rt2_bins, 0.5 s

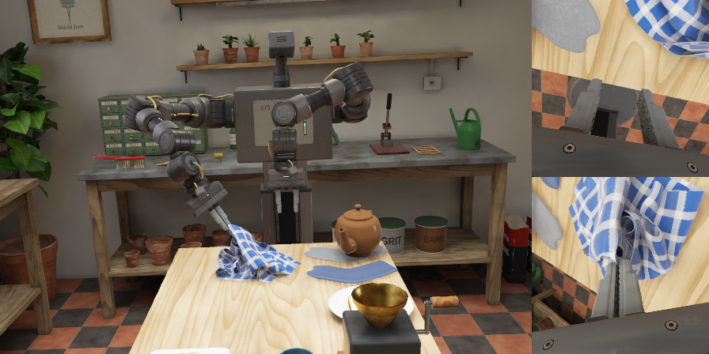R 609 -181 985, 0 53 -85, 45 -76 -47, 2. L 508 0 998, 0 0 -100, 0 -100 0, 39. Camera 2132 -11 1501, -97 -3 -24, -2 100 -5

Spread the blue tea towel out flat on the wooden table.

0 152 95 163 130 109 159 255 128 128 128 128 128 128 164
